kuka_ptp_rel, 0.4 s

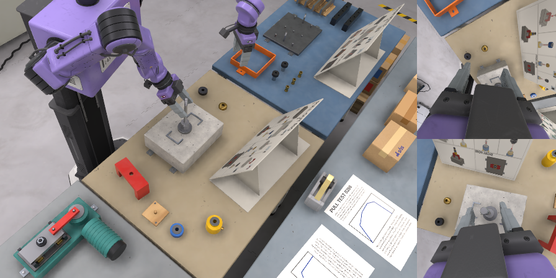R joints 135 -8 50 130 -102 -61 157, 379 14 189, 61 8 -79, 13 -99 1, 58. L joints 132 53 47 108 84 91 -124, 483 261 282, 0 0 -100, 64 -77 0, 70. Torso joints 834. Base. Camera 716 -770 1237, -16 54 -82, 91 40 8

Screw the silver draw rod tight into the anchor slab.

R: PTP_REL {A1 -13.85, A2 14.73, A3 -10.45, A4 1.86, A5 -40.66, A6 7.57, A7 -16.33}
L: PTP_REL {A1 0.16, A2 0.33, A3 -0.12, A4 0.18, A5 -0.10, A6 0.02, A7 -0.12}
